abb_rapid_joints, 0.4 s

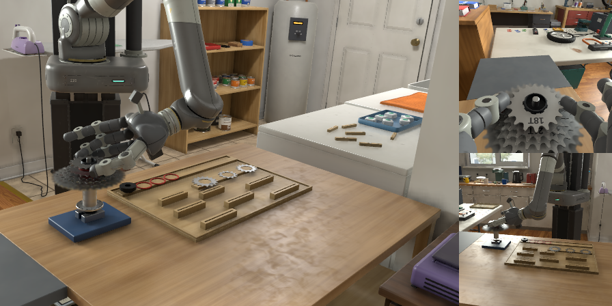R joints -34 52 -8 101 -91 85 -145, 621 7 149, 28 -89 -35, -95 -31 1, 72, tips 0 -49 175, 30 94 177, 0 46 177, -30 95 176. Torso joints 786. Base. Camera 1655 -3 529, -91 27 -32, 26 96 7
MoveAbsJ [-34.0,52.4,-7.9,100.6,-91.4,85.0,-145.0], vmax, fine, tool0;
g_MoveTo 71.8;
Set_thumb [0.0,-49.0,175.4];
Set_index [30.3,94.5,176.7];
Set_middle [0.0,46.1,177.1];
Set_ring [-30.3,94.9,176.4];
Set_torso [785.8];
Set_base [0.0,0.0,0.0];

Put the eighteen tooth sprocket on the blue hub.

MoveAbsJ [-34.1,52.1,-7.9,100.9,-91.4,85.0,-145.1], vmax, fine, tool0;
g_MoveTo 80.0;
Set_thumb [0.0,-53.6,176.5];
Set_index [30.3,94.4,176.7];
Set_middle [0.0,50.7,178.6];
Set_ring [-30.3,94.6,176.5];
Set_base [-0.1,0.0,0.0];
